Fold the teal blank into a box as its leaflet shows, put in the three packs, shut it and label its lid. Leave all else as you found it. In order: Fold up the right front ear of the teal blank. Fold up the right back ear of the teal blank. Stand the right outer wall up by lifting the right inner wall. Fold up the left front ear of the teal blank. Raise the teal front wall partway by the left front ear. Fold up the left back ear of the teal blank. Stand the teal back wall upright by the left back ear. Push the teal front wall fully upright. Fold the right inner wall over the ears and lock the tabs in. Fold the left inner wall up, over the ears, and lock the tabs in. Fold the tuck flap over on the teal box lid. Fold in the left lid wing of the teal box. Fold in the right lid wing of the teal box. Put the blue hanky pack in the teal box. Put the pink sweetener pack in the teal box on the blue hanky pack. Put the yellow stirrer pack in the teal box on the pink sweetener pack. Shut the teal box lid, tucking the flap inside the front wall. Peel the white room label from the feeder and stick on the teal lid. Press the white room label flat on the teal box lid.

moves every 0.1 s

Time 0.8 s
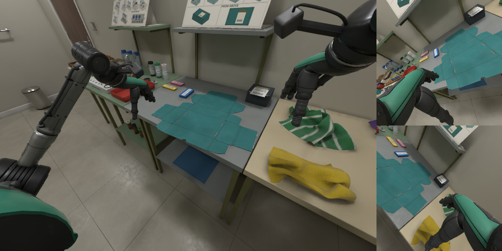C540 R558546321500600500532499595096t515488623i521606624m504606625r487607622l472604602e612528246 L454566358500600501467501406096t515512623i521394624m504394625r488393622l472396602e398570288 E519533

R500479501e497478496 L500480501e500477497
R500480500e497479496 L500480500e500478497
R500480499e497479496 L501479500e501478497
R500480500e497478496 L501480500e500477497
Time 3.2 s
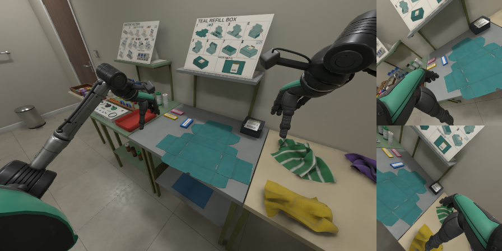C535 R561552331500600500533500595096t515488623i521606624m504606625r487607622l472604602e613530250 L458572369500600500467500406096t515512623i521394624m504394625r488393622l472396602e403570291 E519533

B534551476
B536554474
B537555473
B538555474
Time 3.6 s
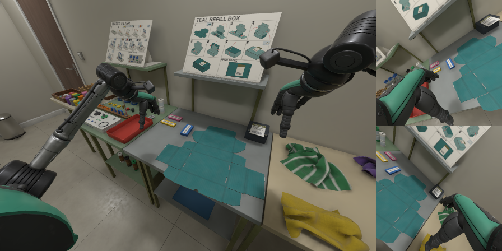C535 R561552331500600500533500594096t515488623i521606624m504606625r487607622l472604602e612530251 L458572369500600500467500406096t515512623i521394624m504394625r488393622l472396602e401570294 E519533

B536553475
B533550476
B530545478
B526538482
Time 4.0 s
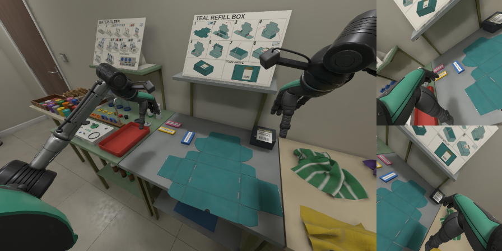C535 R561552331501600499533501595096t515488623i521606624m504606625r487607622l472604602e614530249 L458573368501600499467499406096t515512623i521394624m504394625r487393622l472396602e403570291 E519533

B520530486
B514521490
B508512494
hold
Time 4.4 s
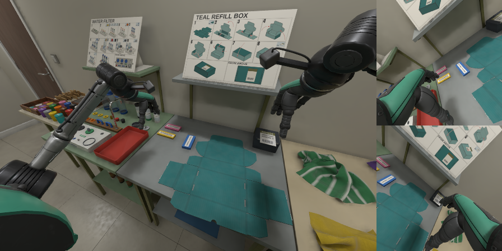C535 R561553330501600499533501595096t515488623i521606624m504606625r487607622l472604602e613530250 L458573368501600499467499406096t515512623i521394624m504394625r487393622l472396602e402570293 E519533

hold
hold
hold
hold
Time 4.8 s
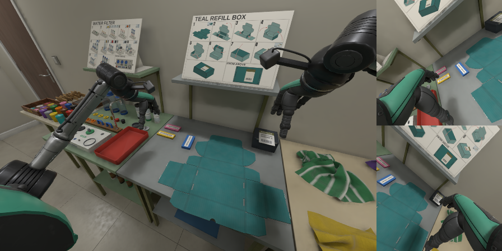C535 R561552331500600500533500594096t515488623i521606624m504606625r487607622l472604602e612530251 L458572369500600500467500406096t515512623i521394624m504394625r488393622l472396602e401570295 E519533

hold
hold
hold
hold
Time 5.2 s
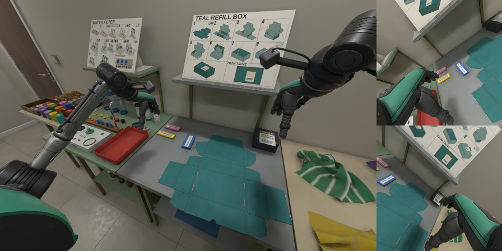C535 R561552331500600499533500594096t515488623i521606624m504606625r487607622l472604602e612530251 L458572368500600499467500406096t515512623i521394624m504394625r488393622l472396602e401570294 E519533

E494502
E474507
E451514
E439518
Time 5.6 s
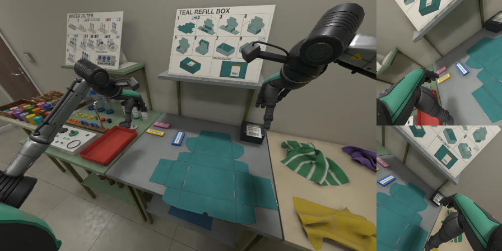C537 R548552338500600499521500598096t515488623i521606624m504606625r487607622l472604602e608530265 L441572363500600499478500402096t515512623i521394624m504394625r488393622l472396602e394569282 E512535

E449515
hold
hold
hold
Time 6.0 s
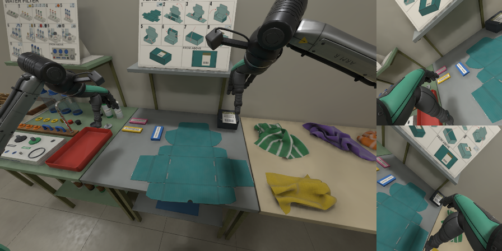C539 R533551344500600500507500600096t515488623i521606624m504606625r487607622l472604602e602529280 L423571354501600500492500400096t515512623i521394624m504394625r487393622l472396602e388569268 E504537

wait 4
Rm500498500
Ri498500500m500481499r500489501l500498501
Ri496500500m500456485r500458494l502476507
Ri495500500m502445462r502437467l506446496
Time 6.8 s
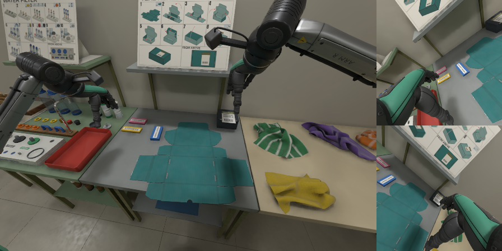C539 R532551344500600500507500600096t515488623i520606624m504593625r487599622l472602603e602529281 L423571354501600500493500400096t515512623i521394624m504394625r487393622l472396602e387569267 E504538

Rm502460457r503450448l507440468
Ri498500500m502483470l505463455
Rl501489465
Rm500499494l500500486
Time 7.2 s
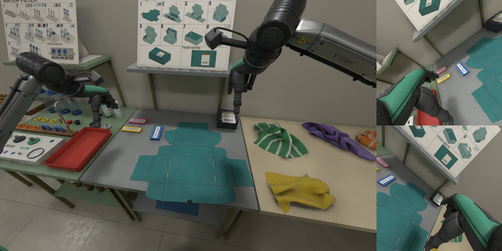C539 R532551344500600500507500600072t515488623i515605624m506543579r490539571l479538566e602529281 L423571354501600500493500400096t515512623i521394624m504394625r488393622l472396602e387569267 E504538

Rm500500495r500501495l500501494
hold
R498503499498501502500r500500498
R494507498496502505500r500500499
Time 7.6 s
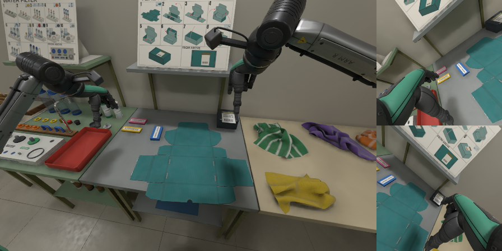C539 R532551344499600499508502600072t515488623i515606624m506543574r490540567l479539560e602529281 L423571354501600500493500400096t515512623i521394624m504394625r488393622l472396602e387569267 E504538

R491510496494503509500
R487514494491505512500e501506500
R484517492488507515500e499506501
R480518490485509518500e498509502
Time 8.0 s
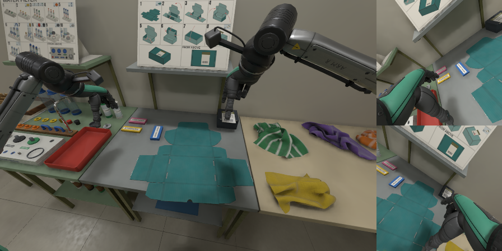C539 R526557341482597486513516598072t515488623i515606624m506543574r490540566l479539560e601532281 L423571354501600499493500400096t515512623i521394624m504394625r488393622l472396602e387569267 E504538

R477519488482511521500e499511501
R474521486478514523500e499514501
R472517485474517525500e500515500
R471515485470520526500e499516500
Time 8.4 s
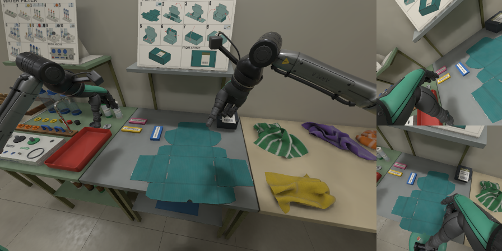C539 R513565334447578465521551583072t515488623i515606624m506543574r490540566l479539560e601537282 L423571354501600500493500400096t515512623i521394624m504394625r488393622l472396602e387569267 E504538

R470511486466523527500e498518500
R470507488461525527500e498520499
R472503491456527526500e498522498
R473496495453527527500e498522497
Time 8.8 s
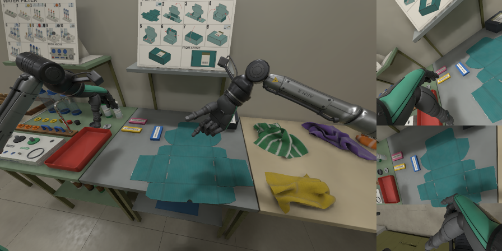C539 R499566329411527463515593533072t515488623i515606624m506543574r490540566l479539560e600545281 L423571354501600500493500400096t515512623i521394624m504394625r488393622l472396602e387569267 E504538

R471482499458523531500e499523495
R472463503469519537500e502522492
R478449508479518541500e504520490
R490446516484520540500e505519488
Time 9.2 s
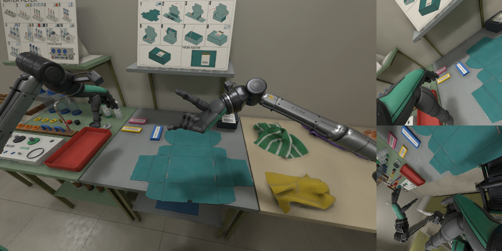C539 R487550331407465492467593486072t515488623i515606624m506543574r490540566l479539560e600554279 L423571354501600500493500400096t515512623i521394624m504394625r488393622l472396602e387569267 E504538

R503451524483523537500e505519487
R515460531479526534500e506518486
R524475537476528530500e505518485
R531492539473528525500e505518484
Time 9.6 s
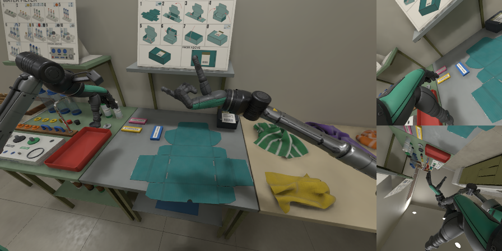C539 R493532346439431539421560484072t515488623i515606624m506543574r490540566l479539560e603561273 L423571354501600500493500400096t515512623i521394624m504394625r488393622l472396602e387569267 E504538

R535509537469527520500e504517484
R536526532466526514500
R535541524464524509500e504516483
R532553514463521506500e503516483
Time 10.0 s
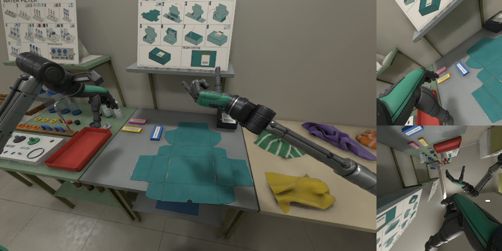C539 R509543362478453585406535494072t515488623i515606624m506543574r490540566l479539560e605568267 L423571354501600500493500400096t515512623i521394624m504394625r487393622l472396602e387569267 E504538

R527562503461517503500e503514484
R528564495458515504500e502512485
R533562492454515510500e502512485
R537556490452517517500e500512486
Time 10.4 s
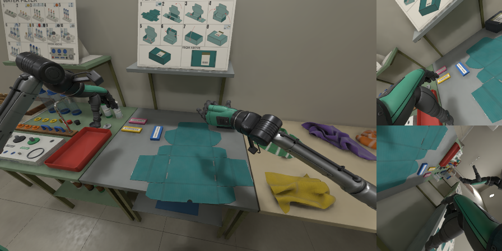C539 R524572362502512599403524499072t515488623i515606624m506543574r490540566l479539560e606573260 L423571354501600500493500400096t515512623i521394624m504394625r488393622l472396602e388569268 E504538

R536549484453517520500e499511487
R531542477455516519500e499510487
R525535471458514518500e499509489
R519527468462512516500e499508489
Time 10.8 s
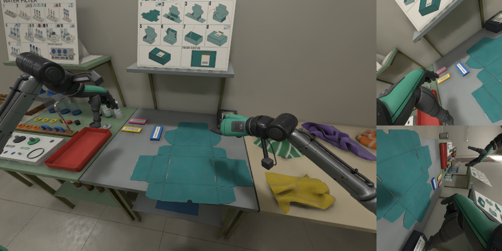C539 R537593351510573568401500514072t515488623i515606624m506543574r490540566l479539560e606577254 L423571354501600500493500400096t515512623i521394624m504394625r488393622l472396602e387569267 E504538

R514520467466510514500e499507490
R511513468469508513500e499506491
R509509470473506511500e500505492
R507505473478505509500e500504493
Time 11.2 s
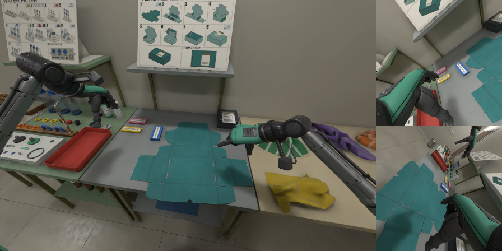C539 R542601336499596528405491529072t515488623i515606624m506543574r490540566l479539560e606580249 L423571354501600500493500400096t515512623i521394624m504394625r488393622l472396602e387569267 E504538

R506502477482504507500e500503494
R505500482485502505500e500502496
R503499487489501504500e499501498
R502499493494501502500e500501499
